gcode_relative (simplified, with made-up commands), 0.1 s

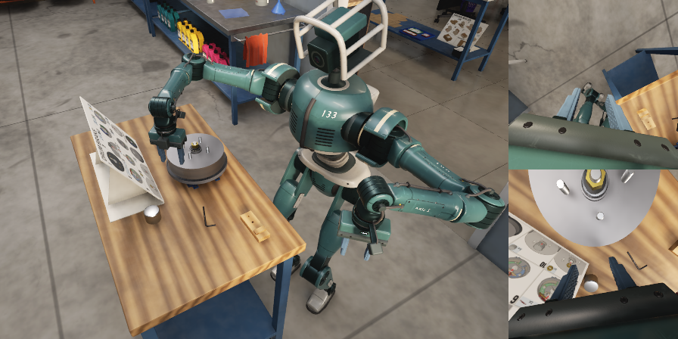R 473 -309 161, -1 1 -100, -55 84 1, 57. L 384 359 207, 0 0 -100, 50 -87 0, 46. Base. Camera 933 547 947, -53 -53 -67, -71 70 1

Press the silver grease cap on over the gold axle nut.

T1 G91 G1 X18.0 Y6.0 Z-4.5 A-0.1 B-0.1 C11.2 S61.6
